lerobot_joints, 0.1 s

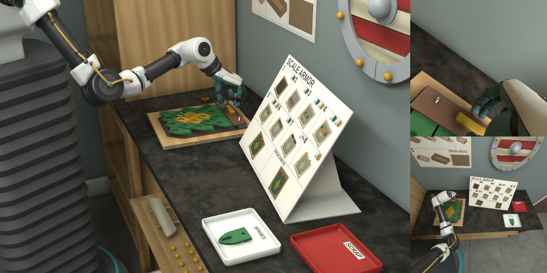R joints 12 28 88 10 -69 29, 498 -454 62, -1 0 -100, 88 -48 -1, 27, tips 15 26 124, 24 68 125, 7 68 125, -10 40 66, -21 39 60. Torso joints 456. Base. Camera -688 -1567 748, 62 65 -44, 71 -71 -4
{"j1.pos": 12.4, "j2.pos": 28.1, "j3.pos": 88.3, "j4.pos": 10.4, "j5.pos": -68.6, "j6.pos": 29.3, "grip.pos": 28, "thumb_x.pos": 15.0, "thumb_y.pos": 25.7, "thumb_z.pos": 124.2, "index_x.pos": 23.8, "index_y.pos": 67.8, "index_z.pos": 125.4, "middle_x.pos": 6.7, "middle_y.pos": 68.2, "middle_z.pos": 125.2, "ring_x.pos": -9.5, "ring_y.pos": 39.8, "ring_z.pos": 66.4, "little_x.pos": -21.4, "little_y.pos": 38.8, "little_z.pos": 59.6, "t1.pos": 456.1, "forward.pos": 0.0, "left.pos": 0.0, "turn_left.pos": 0.0}

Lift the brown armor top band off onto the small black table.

{"j1.pos": 12.1, "j2.pos": 27.5, "j3.pos": 86.8, "j4.pos": 9.8, "j5.pos": -66.7, "j6.pos": 29.2, "grip.pos": 24, "thumb_x.pos": 15.0, "thumb_y.pos": 30.7, "thumb_z.pos": 123.2, "index_x.pos": 23.8, "index_y.pos": 64.8, "index_z.pos": 124.4, "middle_x.pos": 5.7, "middle_y.pos": 65.2, "middle_z.pos": 124.2, "ring_x.pos": -9.5, "ring_y.pos": 40.8, "ring_z.pos": 65.4, "little_x.pos": -21.4, "little_y.pos": 38.8, "little_z.pos": 58.6, "t1.pos": 456.1, "forward.pos": 0.0, "left.pos": -0.1, "turn_left.pos": 0.0}
